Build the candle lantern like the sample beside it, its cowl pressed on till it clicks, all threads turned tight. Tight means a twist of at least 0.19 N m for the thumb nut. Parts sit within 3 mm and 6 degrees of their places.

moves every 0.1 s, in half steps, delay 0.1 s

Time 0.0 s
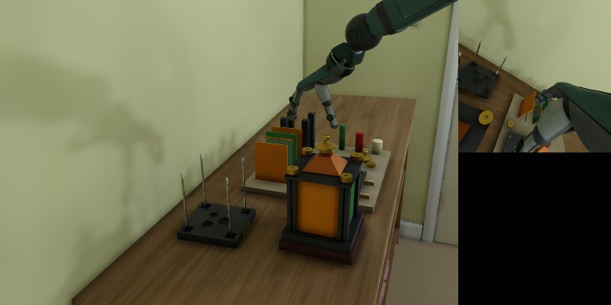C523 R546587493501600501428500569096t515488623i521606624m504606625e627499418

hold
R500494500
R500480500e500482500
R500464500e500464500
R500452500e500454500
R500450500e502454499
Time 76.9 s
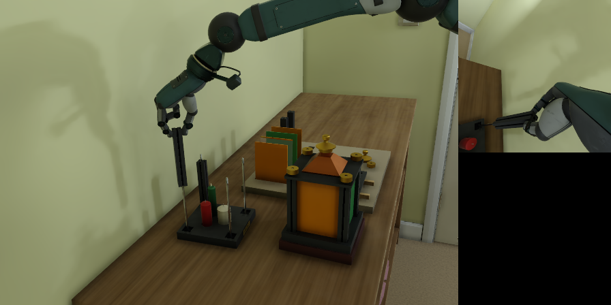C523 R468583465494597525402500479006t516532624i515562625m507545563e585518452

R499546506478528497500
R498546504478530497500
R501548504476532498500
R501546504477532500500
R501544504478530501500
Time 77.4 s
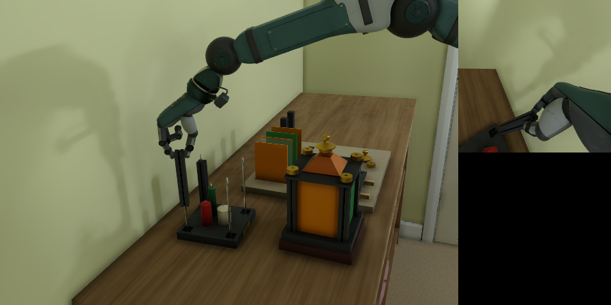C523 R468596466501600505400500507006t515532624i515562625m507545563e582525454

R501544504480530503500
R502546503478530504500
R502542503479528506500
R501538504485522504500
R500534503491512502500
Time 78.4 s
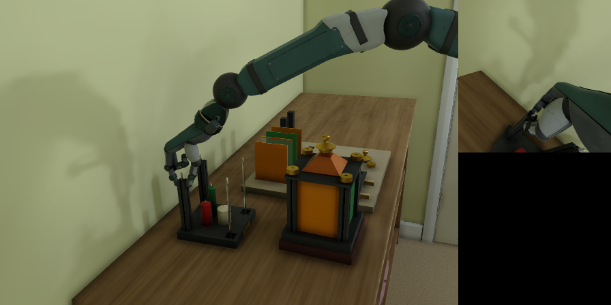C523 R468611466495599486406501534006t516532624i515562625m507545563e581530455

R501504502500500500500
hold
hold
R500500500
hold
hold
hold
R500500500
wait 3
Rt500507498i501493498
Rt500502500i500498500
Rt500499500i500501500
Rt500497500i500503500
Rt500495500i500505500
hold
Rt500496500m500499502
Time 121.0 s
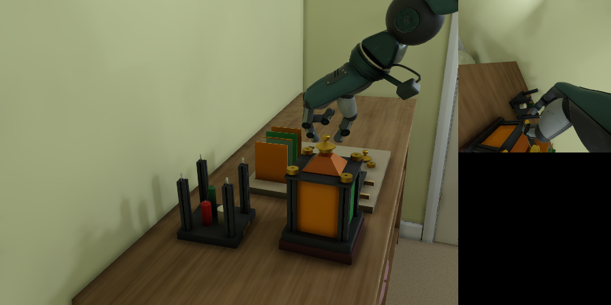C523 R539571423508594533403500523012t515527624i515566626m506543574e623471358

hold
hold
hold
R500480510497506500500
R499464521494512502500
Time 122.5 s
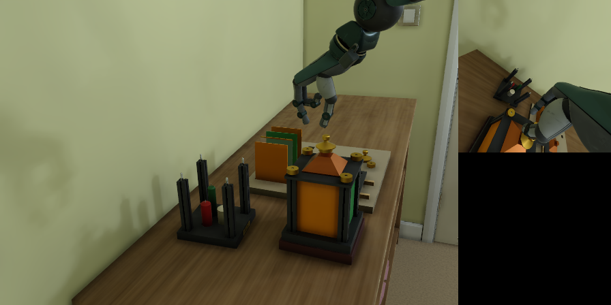C523 R538572449504600503429500570012t515527624i515566626m506543574e609474374

R503516560490534513500
R503514560491534514500
R503516560492534516500
R503516560493534518500
R503518563493534518500
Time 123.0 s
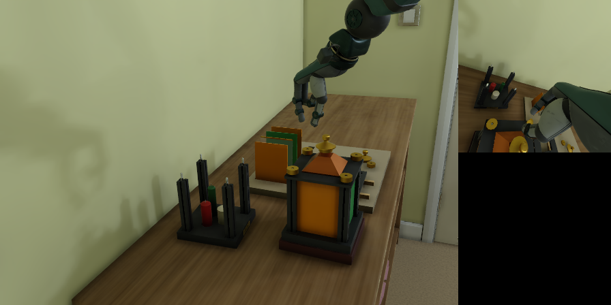C523 R538577464490599494454500589012t515527624i515566626m506543574e603477384

R503518563493534518500
R503518563495532519500
R504518565496532521500
R504518568497532522500
R503520570498532524500
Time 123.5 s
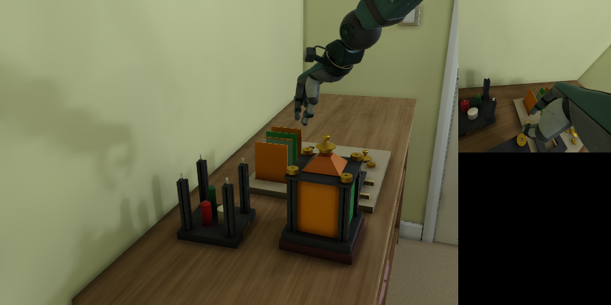C523 R537581481470595494482500598012t515527624i515566626m506543574e599483395

R503522573500530523500
R503522573501530524500
R504522578502530526500
R502524579503528528500
R503526583505528526500
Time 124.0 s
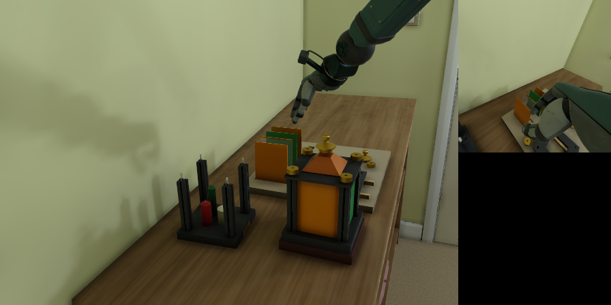C523 R536587500450586505510500600012t515527624i515566626m506543574e596492408

R504528585506526528500
R502528589509524528500
R502530592510524530500
R502532594511522532500
R503534596513520530500
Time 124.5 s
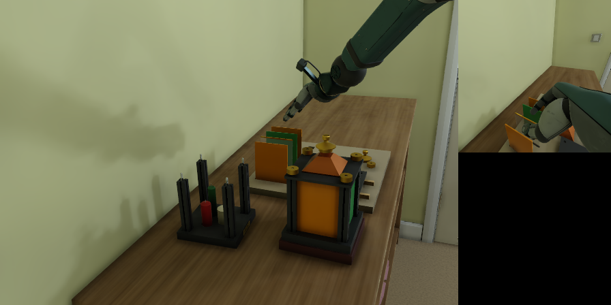C523 R535594524432570522532500595012t515527624i515566626m506543574e593507422

R503542593513518530500
R502550582512514526500
R502554552509508516500
R504548522505504506500
R505528506
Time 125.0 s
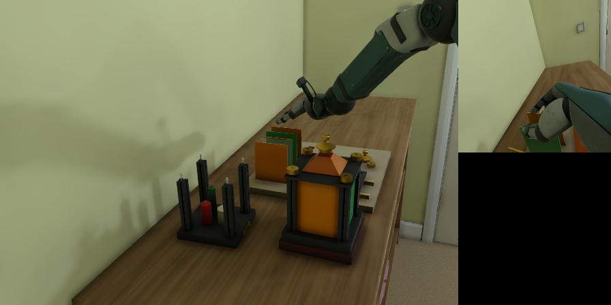C523 R534605544423553537543500590012t515527624i515566626m506543574e591528433

R503510500
hold
hold
hold
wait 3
R501514502501500502500
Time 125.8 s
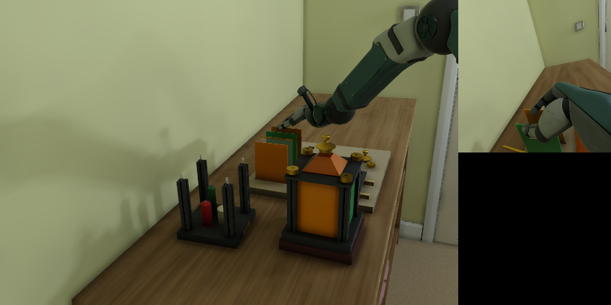C523 R534607544423552537544500590012t515527624i515566626m506543574e591529433

R500528503
R500532503
R500528500
R502524499
R502522499
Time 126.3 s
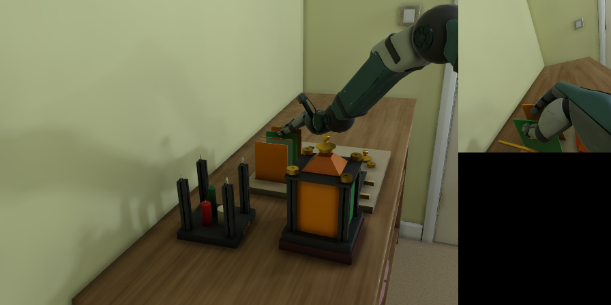C523 R534614544423552538544500590012t515527624i515566626m506543574e590534435

R500514500
hold
hold
Rt500504500i500494500
hold
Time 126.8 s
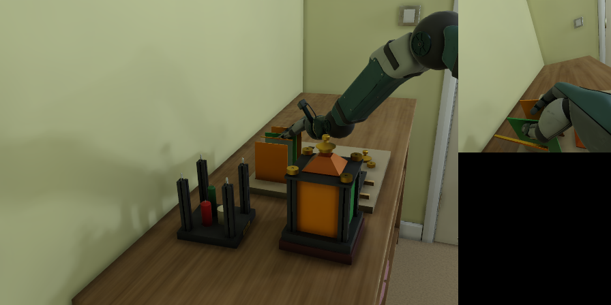C523 R534616544423551538544500590012t515527624i515566626m506543574e590536435

Rt500504500i501494499
Rt500504500i501493499
Rt500501500i501494500
Rt500498500i500496500
Rt500498500i500496500
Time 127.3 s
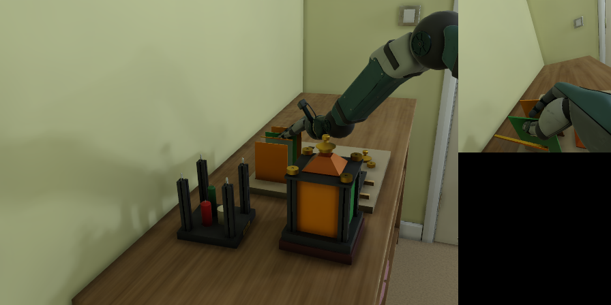C523 R534616544423552538544500590004t515531624i516556626m506543574e590535435

Ri500495500
Rt500501500
Rt500506499i501496498m500500499
Rt500506500i500498500m500501500
Rt500503500m500500501
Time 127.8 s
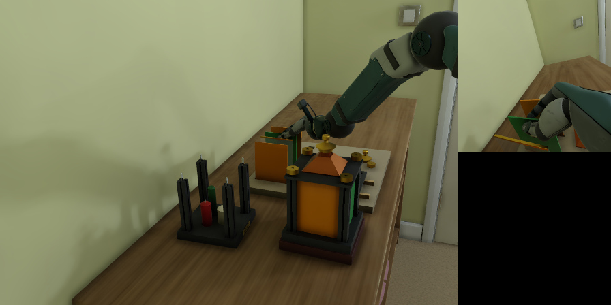C523 R534616544423551538544500590000t515532624i517549625m506544574e590535435

Rt500503499i500497499m500499500
Rt500507498i501493498m500499497
Rt501510497i502490496
Rm500500497
Rm500500497
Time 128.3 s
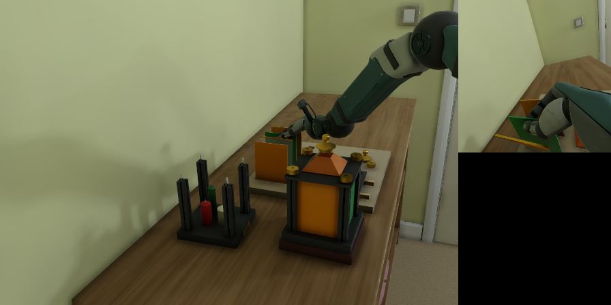C523 R534616544423552537544500590000t515533624i518546624m506544570e590535435

Rt501508498i501495498m500500497
Rm500500497
R504498502m500500497
Ri500495498m500500497
hold
R504500502m500500497
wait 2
R503484500m500500497
R503466500
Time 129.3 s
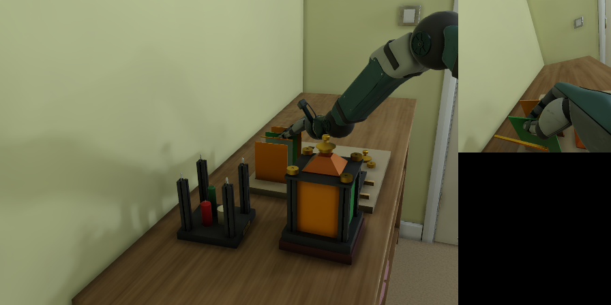C523 R534616544423552537544500590000t515533624i517546624m506545566e590535435

R504452502
R504448502501502502500t502511497i501494497m500499498
R503458500t502511497i501492497
R502470499
R500482500
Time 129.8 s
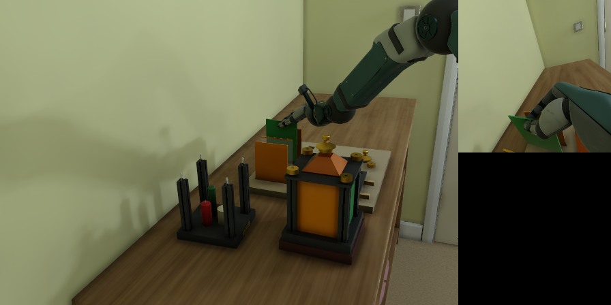C523 R535605544423551538544500590000t515534624i517547624m506545563e591527433

R500492500i502491496
R500498500500500500500
hold
hold
hold
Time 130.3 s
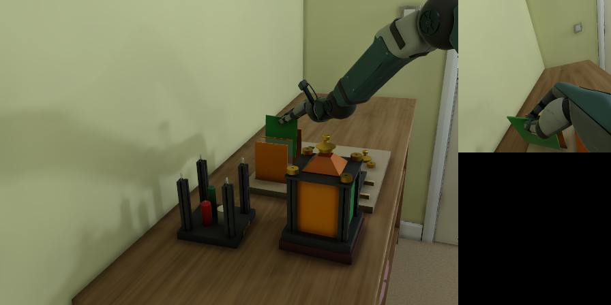C523 R535604545423551538544500590000t515534624i519547624m506545563e591527433

hold
R499498498
hold
R499500498t503511497i500492497
hold
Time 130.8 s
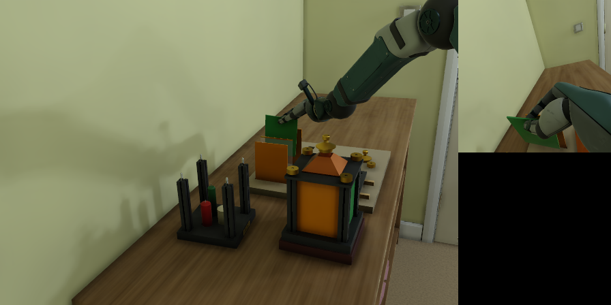C523 R535603544423551538544500590000t515534624i519547624m506545563e591526433

hold
R500498500
R500484500t503508497i501494497
R499456498t503507498i501495498
R496432495498498497500t503506498i501496498m500500501
